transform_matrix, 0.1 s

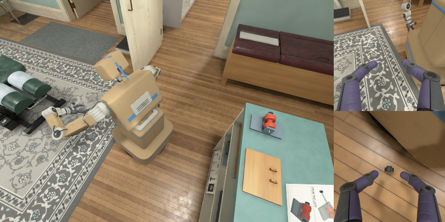R 133 -344 67, -36 35 -86, 70 71 0, 46, tips 0 -31 146, 0 31 147. L 441 252 477, -3 -82 -58, -100 3 0, 51, tips 0 34 146, 0 -34 147. Base. Camera -642 476 1656, 33 -46 -82, -79 -61 2
right matrix: -0.614 0.704 -0.357 0.133 0.609 0.710 0.354 -0.344 0.503 0.000 -0.864 0.067; gripper: 0.046; thumb: 0.000 -0.031 0.146; index: 0.000 0.031 0.147
left matrix: -0.021 -0.999 -0.027 0.441 -0.575 0.034 -0.817 0.252 0.818 -0.002 -0.575 0.477; gripper: 0.051; thumb: 0.000 0.034 0.146; index: 0.000 -0.034 0.147
base: 0.000 0.000 0.000

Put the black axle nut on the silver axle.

right matrix: -0.613 0.705 -0.357 0.135 0.609 0.710 0.354 -0.343 0.503 0.000 -0.864 0.067; thumb: 0.000 -0.031 0.147
left matrix: -0.021 -0.999 -0.027 0.441 -0.574 0.034 -0.818 0.252 0.818 -0.002 -0.575 0.477; index: 0.000 -0.033 0.147
